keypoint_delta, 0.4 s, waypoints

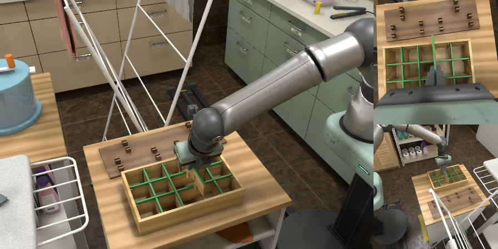R 16 678 696, -16 90 40, 93 0 37, 3. Camera 787, 0 61 79, 100 0 0

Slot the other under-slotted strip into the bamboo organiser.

R499509499505499502496499499
